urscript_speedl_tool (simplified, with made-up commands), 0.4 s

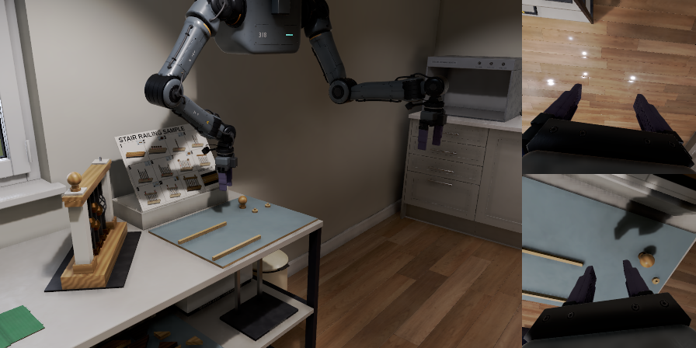R -137 560 1649, 0 100 0, 26 0 96, 50. L 614 372 1568, 0 100 0, 74 0 67, 94. Camera 698, 0 30 95, 100 0 0

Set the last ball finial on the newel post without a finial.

right: speedl(in_tool([-0.076, 0.182, 0.098, 0.01, -0.01, -0.58]), a=5)
right: rq_move(119)
left: speedl(in_tool([0.000, 0.000, 0.000, 0.00, 0.00, 0.00]), a=5)
left: rq_move(0)
